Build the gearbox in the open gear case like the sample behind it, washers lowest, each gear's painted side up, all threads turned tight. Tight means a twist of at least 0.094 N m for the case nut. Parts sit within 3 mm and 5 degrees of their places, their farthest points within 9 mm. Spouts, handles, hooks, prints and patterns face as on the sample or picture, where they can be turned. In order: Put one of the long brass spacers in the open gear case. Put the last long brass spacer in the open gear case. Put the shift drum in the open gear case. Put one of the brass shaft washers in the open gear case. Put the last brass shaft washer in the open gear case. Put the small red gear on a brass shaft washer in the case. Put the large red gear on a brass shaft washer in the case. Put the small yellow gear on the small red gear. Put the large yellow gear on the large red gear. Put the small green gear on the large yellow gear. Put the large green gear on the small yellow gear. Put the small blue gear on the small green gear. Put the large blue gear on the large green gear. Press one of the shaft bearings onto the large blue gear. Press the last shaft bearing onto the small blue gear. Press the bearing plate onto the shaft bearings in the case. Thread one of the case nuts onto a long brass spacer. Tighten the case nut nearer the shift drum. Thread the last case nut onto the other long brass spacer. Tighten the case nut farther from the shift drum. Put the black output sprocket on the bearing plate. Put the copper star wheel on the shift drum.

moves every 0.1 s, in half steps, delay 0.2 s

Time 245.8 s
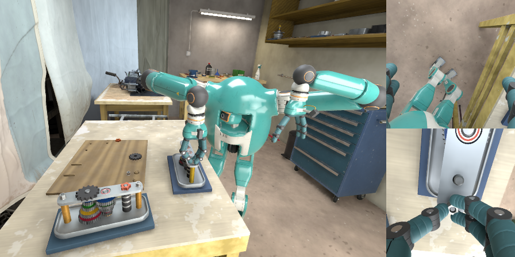C521 R507592412500600500597500524000t500490645i512507647m488507646e458530468 L599568430500600500410500457126t500575645i512426647m488426647e672526436

R498500504500608498500e500486504 Le498500500
R500500504500608500500
R500498504500608500500
R500500502500608498500e504484502
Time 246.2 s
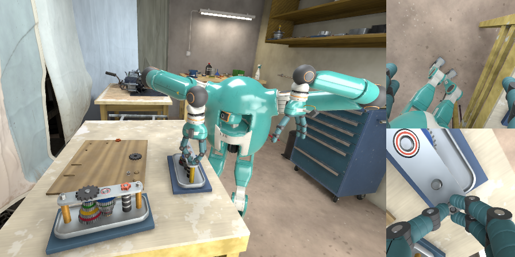C521 R507592412500600500580500440000t500490645i512507647m488507646e458527469 L599569430500600500410500457126t500575645i512426647m488426647e672526436

R502500502500608498500
R502500502500606500500
R502500502500606498500t500510495m500492496
R502500502500608498500t500508496i500491496m500493497e506484502
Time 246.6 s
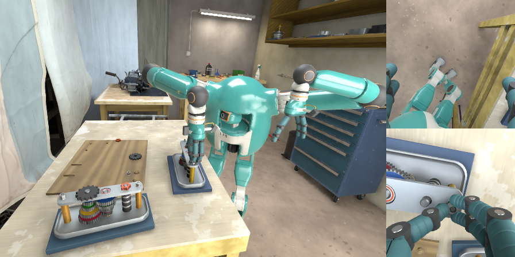C521 R507592413500600500523500403000t500490645i512507647m488507646e459524469 L599568430500600500410500457126t500575645i512426647m488426647e672526436

R502500500500608498500t500509496i500490496m500492497
R502500500502608500500t500511495i500489495m500492496
R502500500500608498500m500491496e508484500
R502500500500608498500
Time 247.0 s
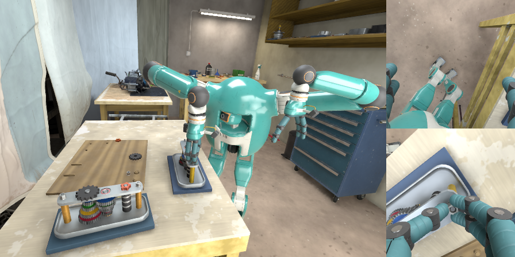C521 R508592413500600500447500415000t500490645i512507647m488507646e460522469 L599568430500600500410500457126t500575645i512426647m488426647e672526436

R502500500500608500500t500510496i500490496m500492497
R502500498500606500500t500511495e510486498
R500500498500606498500i500489495
R500500498500608498500t500510496i500490496e510480502
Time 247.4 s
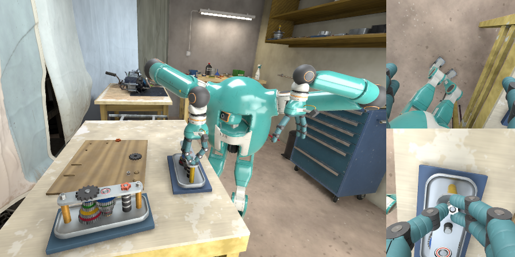C521 R508592412500600500403500477000t500490645i512507647m488507646e462519469 L599568430500600500410500457126t500575645i512426647m488426647e672526436

R500500498500608498500t500508497i500492497m500494498
R500500498500604500500
R500500498500572500500
R500500500500530500500m500494497
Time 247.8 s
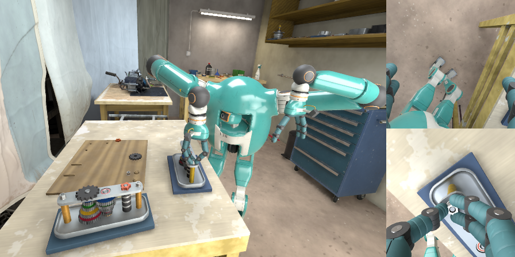C521 R508592412500600500415500553001t500489645i512507647m488507646e464515470 L599569430500600500410500457126t500575645i512426647m488426647e672526436

R500500500
hold
R500500500500500500500t500507497i500493497m500495498
Rt500503499i500497499m500498499
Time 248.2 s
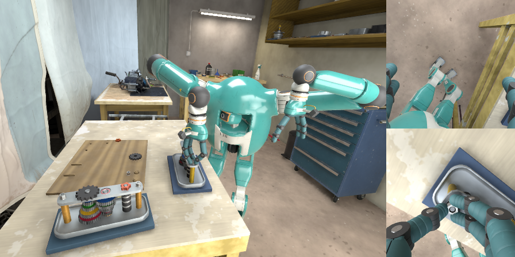C521 R508592412500600500423500564004t500488646i512508647m488508646e464515470 L599568430500600500410500457126t500575645i512426647m488426647e672526436

Rt500499500i500501500m500501500
Rt500498500i500502500m500502500
Rt500497500i500503500m500503500
Rt500496500i500504500m500504500
Rt500496500i500508500m500507500
Rt500498500i500508499m500507500
Ri500505499m500504500
Ri500501500m500501500
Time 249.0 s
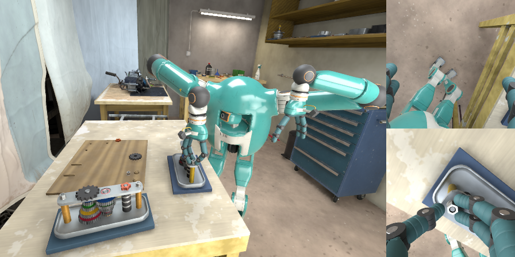C521 R508592412500600500423500564015t500483646i512516647m488515646e464515470 L599568430500600500410500457126t500575645i512426647m488426647e672526436

R500500500500498500500
R500500500500464500500i500499500
R500500502500420500500e496506500
R500500502500396500500
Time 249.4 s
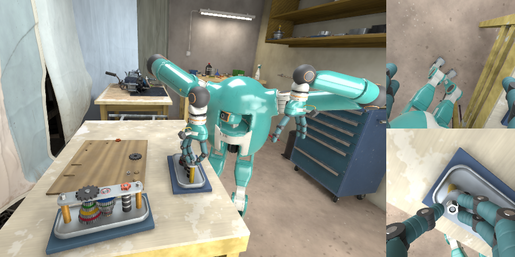C521 R508592412500600500417500556015t500483646i512516647m488516646e464516470 L599568430500600500410500457126t500575645i512426647m488426647e672526436

R502498502500392502500
R500500502500392502500
R500500502500392502500e492514500
R500500504500390500500
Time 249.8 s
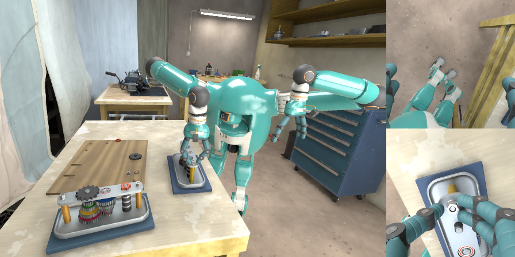C521 R508592412500600500402500481015t500483646i512516646m488516646e462519469 L599568430500600500410500457126t500575645i512426647m488426647e672526436

R498500502500390500500e492510502
R498502502500392500500
R498500502500390502500
R496500502500390502500
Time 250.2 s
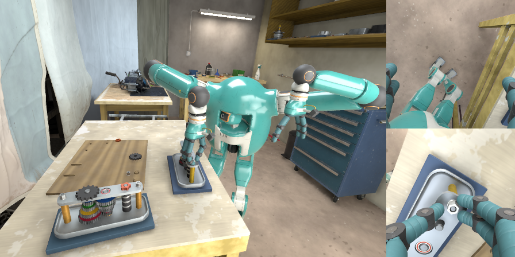C521 R508592413500600500445500416015t500483646i512516646m488516646e460521470 L599568430500600500410500457126t500575645i512426647m488426647e672526436

R496500500500392502500e494512500
R498500500500390502500
R498500500500390500500e496508500
R498502498500390500500
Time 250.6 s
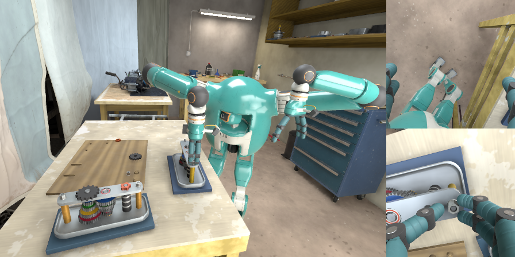C521 R507592413500600500523500403015t500483646i512516646m488516646e459525469 L599568430500600500410500457126t500575645i512426647m488426647e672526436

R498500498500390502500
R498502498500390502500
R498500496500392502500e502508496
R498500498500392502500
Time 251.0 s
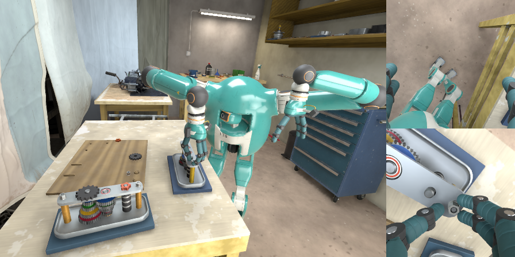C521 R507593413500600500591500458015t500483646i512516646m488516646e458528469 L599569430500600500410500457126t500575645i512426647m488426647e672526436

R500498498500390500500
R500500498500390500500e500510496
R500500496500390502500
R502498496500390502500
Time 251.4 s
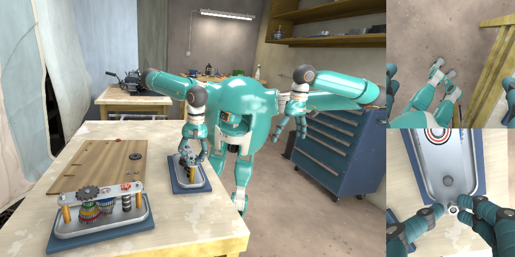C521 R507593412500600500596500526015t500483646i512516646m488516646e458530469 L599568430500600500410500457126t500575645i512426647m488426647e672526436

R502500498500390502500e502508496
R502502498500390502500
R502502500500394502500
R502502500500426500500
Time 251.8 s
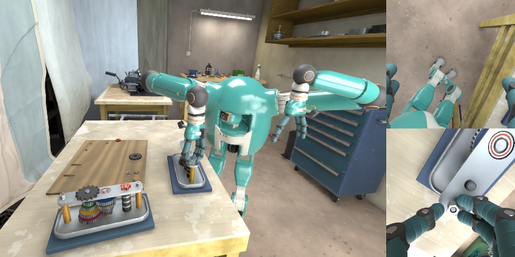C521 R507592411500600500548500588015t500483646i512516646m488516646e458532468 L599568430500600500410500457126t500575645i512426647m488426647e672526436

R502498500500468500500
hold
hold
Rt500503500i500498500m500498500
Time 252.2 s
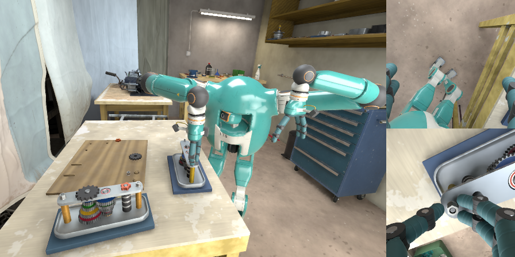C521 R507592411500600500516500599015t500483646i512516646m488516646e458533468 L599568430500600500410500457126t500575645i512426647m488426647e672526436

Rt500506500i500495500m500496500
Rm500496500
Rt500506500i500495500m500496500
Rt500501499i500495500m500496500
Rt500500499i500495500m500495500
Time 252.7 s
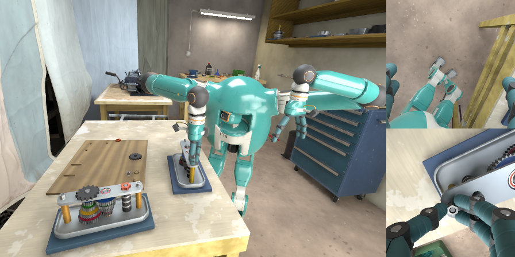C521 R507592411500600500516500599006t500488646i512511647m488512646e458533468 L599568430500600500410500457126t500575645i512426647m488426647e672526436

Ri500495500m500501500
Rt500503499i500499499m500499499
Rt500509497i500497498m500495498
Rt500511495i500495497m500493497
R500500500500504500500t500510496
R500500500500536500500e500492502
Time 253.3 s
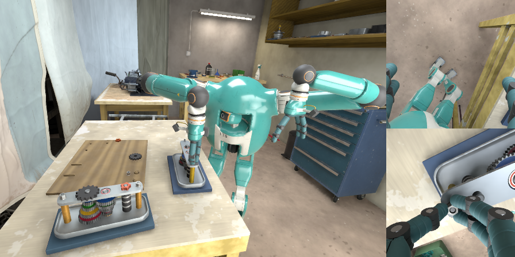C521 R507593411500600500517500599001t500490645i512507646m488510646e458533468 L599568430500600500410500457126t500575645i512426647m488426647e672526436

R500498502500578498500
R500498502500602498500e500484504
R500498502500608498500i500495498m500493498
R500498502500610500500m500494498
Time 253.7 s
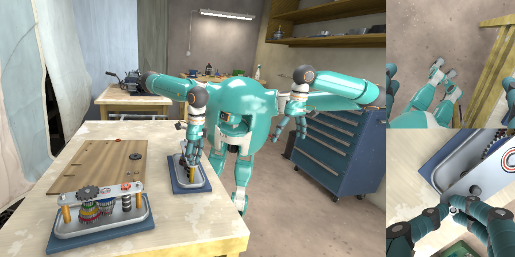C521 R507593411500600500567500574001t500490645i512507646m488510646e458531468 L599568430500600500410500457126t500575645i512426647m488426647e672526436

R500500502500610500500
R500500502500610498500t500510496i500494498m500493497e500486502
R500498502500610498500t500509496i500495498
R500500502500610500500t500510496i500494498
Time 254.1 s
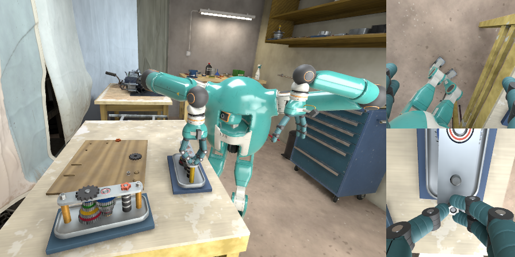C521 R507593412500600500599500512001t500490645i512507646m488509646e458529469 L599568430500600500410500457126t500575645i512426647m488426647e672526436

R502500502500610500500t500508497i500495498m500494498e502488504
R502498502500610498500
R502500502500610498500t500510495m500493497
R502500500500610500500t500511495i500494497m500492497e504486502
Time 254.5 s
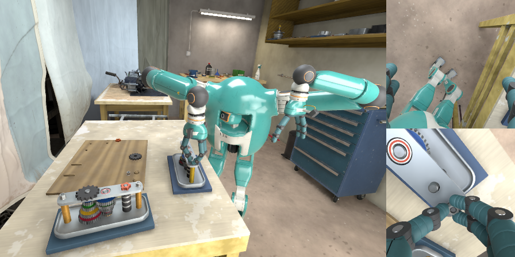C521 R507593413500600500578500437001t500490645i512507646m488510646e458527469 L599569430500600500410500457126t500575645i512426647m488426647e672526436

R502500500500608500500t500512494i500493496m500491496
R502500500500610500500t500510495i500493497
R502500500500610498500t500512494e506482502
R502500498500610498500t500508496i500495498m500494497
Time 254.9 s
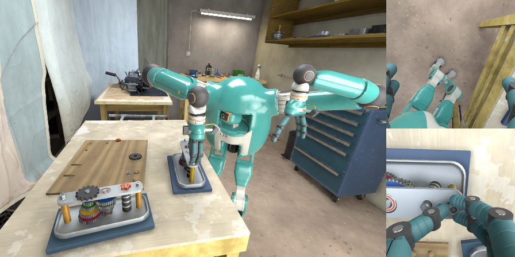C521 R508593413500600500509500400000t500491645i512507646m488509646e459525469 L599568430500600500410500457126t500575645i512426647m488426647e672526436

R502500498500610500500
R502500498500610500500t500508497m500494498
R500500498500610500500e508482502
R500500498500610498500t500509496m500493497
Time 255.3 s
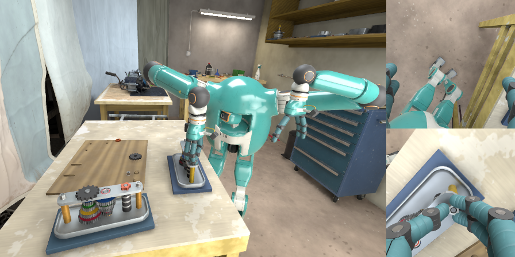C521 R508593413500600500427500432001t500490645i512507646m488510646e461522469 L599569430500600500410500457126t500575645i512426647m488426647e672526436

R500500498500610498500
R500500498500610500500t500508496m500494497e510484500
R500500498500610500500m500494498
R500500498500610500500t500510496
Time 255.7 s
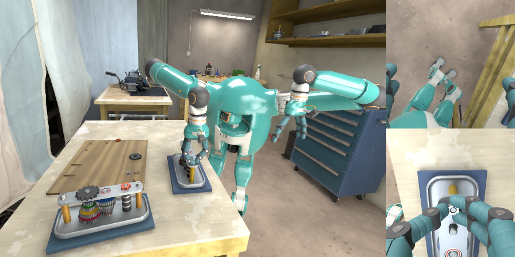C521 R508593412500600500400500496001t500490645i512507646m488509646e463518469 L599568430500600500410500457126t500575645i512426647m488426647e672526436

R498500500500606498500t500508497e510480502
R498500500500574498500
R500500502500530500500t500509496m500493497
hold
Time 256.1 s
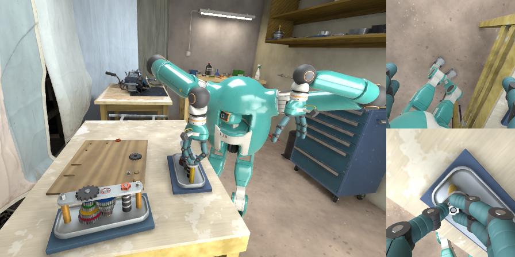C521 R508593411500600500421500562001t500490645i512507646m488509646e464515470 L599568430500600500410500457126t500575645i512426647m488426647e672526436

hold
Rt500506498i500497499m500496499
Rt500501500i500499500m500499500
Rt500499500i500501500m500501500
Rt500498500i500503500m500503500
Rt500497500i500504500m500504500
Rt500495500i500506500m500505500
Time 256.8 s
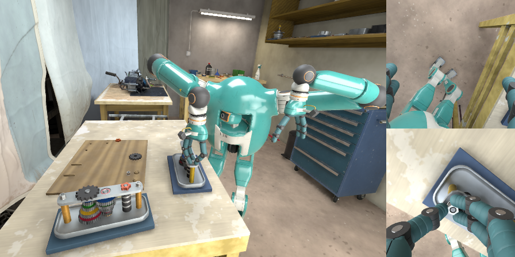C521 R508593411500600500423500564004t500488646i512508646m488511646e465515470 L599568430500600500410500457126t500575645i512426647m488426647e672526436

Ri500507500
Ri500506500
hold
Ri500501500
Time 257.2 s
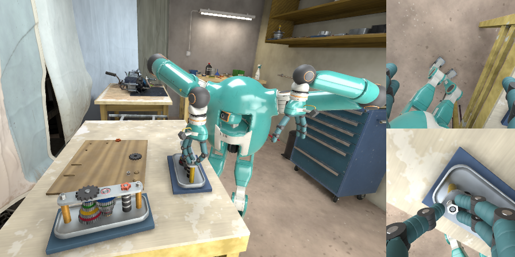C521 R508593412500600500423500563014t500484646i512515646m488515646e465515470 L599568430500600500410500457126t500575645i512426647m488426647e672526436

R500500500500484500500
R500500500500442500500i500499500
R500500502500408502500
R500500502500394502500e492516498
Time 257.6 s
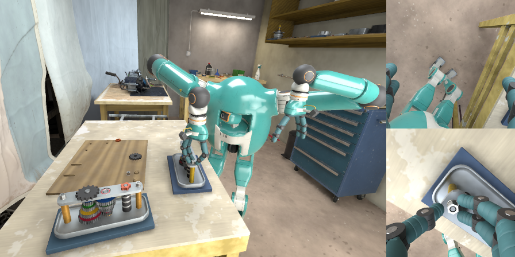C521 R508593412500600500412500548015t500483646i512516646m488515646e464516469 L599568430500600500410500457126t500575645i512426647m488426647e672526436

R500500502500392500500
R500498502500390500500
R500500504500390502500e492514500
R498500502500390502500
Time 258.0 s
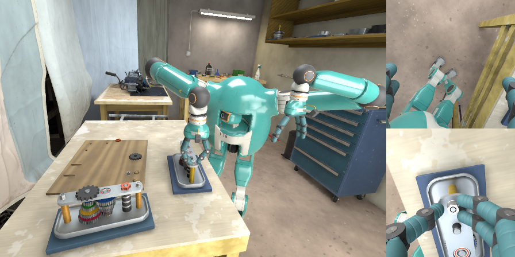C521 R508593412500600500407500462015t500483646i512516646m488515646e462520469 L599568430500600500410500457126t500575645i512426647m488426647e672526436

R498500502500390500500e494510500
R498500502500390500500
R498500502500390500500
R498502500500390502500e494514500
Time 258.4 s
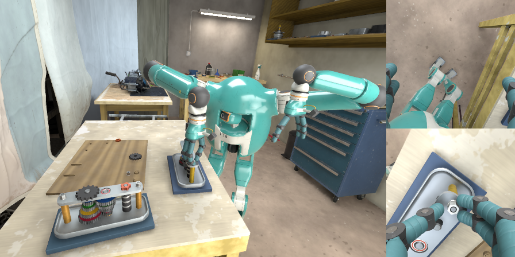C521 R508593413500600500463500407015t500483646i512516646m488515646e460522469 L599568430500600500410500457126t500575645i512426647m488426647e672526436

R496500500500390502500
R496500500500390502500
R498500498500390500500e494510502
R498500498500392500500
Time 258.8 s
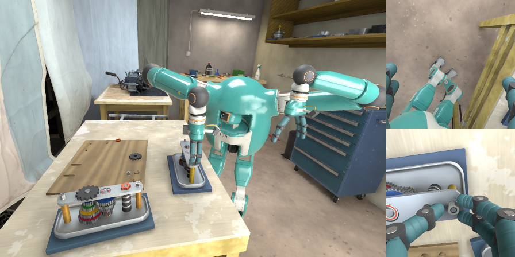C521 R507593413500600500533500406015t500483646i512516646m488515646e459526469 L599568430500600500410500457126t500575645i512426647m488426647e672526436

R498500498500390502500
R498500498500390502500e498510498
R500500498500390502500
R500500498500390500500
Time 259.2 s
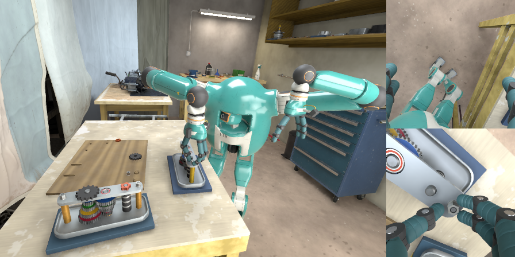C521 R507592412500600500594500467015t500483646i512516646m488515646e458528469 L599568430500600500410500457126t500575645i512426647m488426647e672526436

R500502496500390500500e500512496
R500500496500392502500
R500500498500392502500
R502500498500390502500e500508498
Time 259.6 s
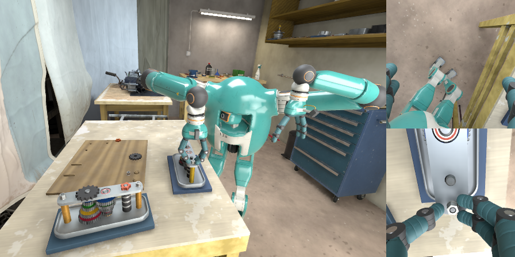C521 R507593412500600500593500536015t500483646i512516646m488515646e458530468 L599568430500600500410500457126t500575645i512426647m488426647e672526436

R502500498500390500500
R502500498500390502500e502502498
R502502500500408502500
R502498498500448500500
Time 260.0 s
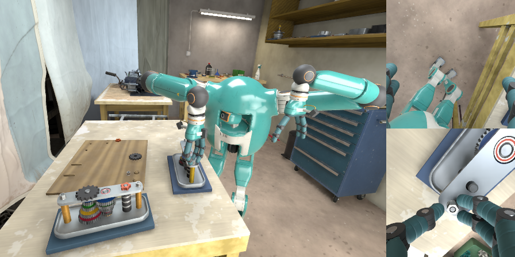C521 R507593412500600500538500592015t500483646i512516646m488515646e458532468 L599568430500600500410500457126t500575645i512426647m488426647e672526436

hold
hold
hold
Rt500506500i500496501m500496501
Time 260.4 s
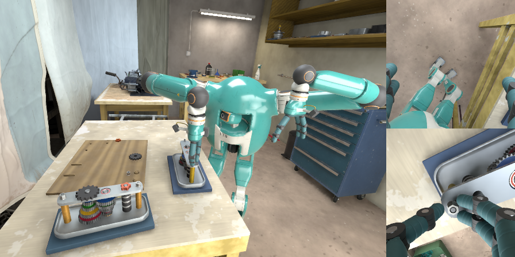C521 R507593411500600500516500599015t500483646i512516646m488515646e458533468 L599568430500600500410500457126t500575645i512426647m488426647e672526436

hold
Rt500506500i500495500m500495500
Rt500506500i500494500m500494500
Rt500501500i500494500m500494500
Rt500500499i500494499m500499499
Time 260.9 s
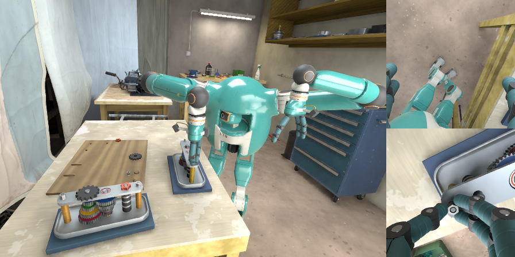C521 R507593411500600500516500599004t500489647i512510647m488511648e458533468 L599568430500600500410500457126t500575645i512426647m488426647e672526436

Rt500505498i500497499m500496498
Rt500513495i500494497m500492496
R500500500t500517492i500491495m500489495
Rt500515493m500488495
R500500502500516500500t500515493
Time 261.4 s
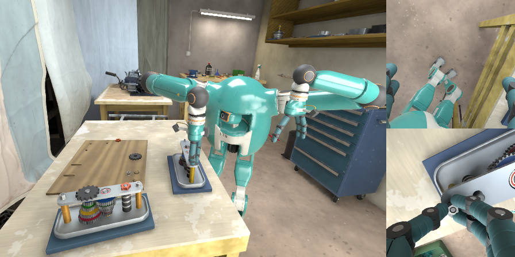C521 R507593411500600500516500599001t500491646i512508647m488509647e458533468 L599568430500600500410500457126t500575645i512426647m488426647e672526436

R500498504500556500500t500516493i500490496m500487495
R500498504500590500500t500518491i500489495m500486494
R500498504500604498500t500519490i500488495m500486494e500490502
R500498504500608498500
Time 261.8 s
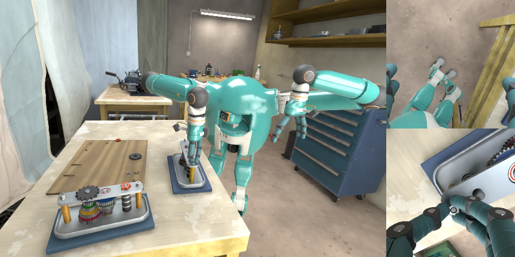C521 R507593411500600500542500591000t500491646i512507646m488508647e458532468 L599568430500600500410500457126t500575645i512426647m488426647e672526436

R500498504500608500500i500489495e500486504
R500498504500608500500
R502498504500608498500e500486502
R502498504500608498500
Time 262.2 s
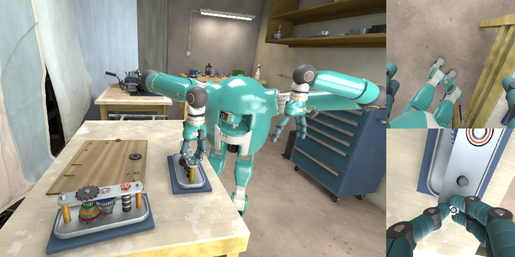C521 R507593412500600500594500535000t500491646i512507646m488508647e458530468 L599568430500600500410500457126t500575645i512426647m488426647e672526436

R502498504500606498500
R502498502500606500500e504486502
R504500502500606500500
R504500502500606498500
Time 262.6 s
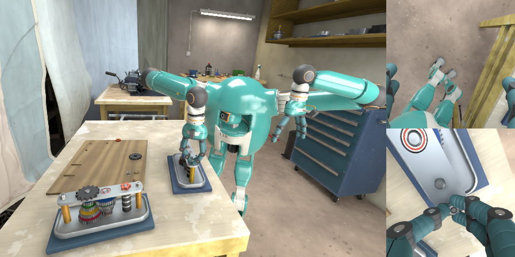C521 R507593413500600500591500459000t500491645i512507646m488509647e458528469 L599568430500600500410500457126t500575645i512426647m488426647e672526436

R504498502500606498500e504486502
R504498500500596498500
R502498500500570500500
R502498500500550500500
